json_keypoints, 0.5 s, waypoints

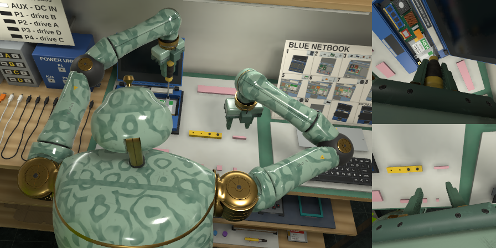R 419 -269 971, 6 2 -100, 17 -98 -1, 52. L 603 -15 1012, 0 1 -100, 75 -66 -1, 29. Base. Camera -246 -124 1842, 60 3 -80, 8 -100 3
{"right": {"points": [412.4, -270.6, 1090.3, 413.0, -233.4, 970.8, 425.3, -303.9, 970.3]}, "left": {"points": [603.5, -15.8, 1132.5, 621.8, -30.7, 1012.3, 585.2, 1.5, 1012.7]}, "base": [0.0, 0.0, 0.000]}

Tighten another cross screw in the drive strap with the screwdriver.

{"right": {"points": [412.1, -270.4, 1090.6, 412.7, -233.1, 971.0, 425.0, -303.7, 970.5]}, "left": {"points": [601.6, -13.2, 1128.9, 610.0, -19.9, 1008.9, 594.6, -6.6, 1008.8]}}
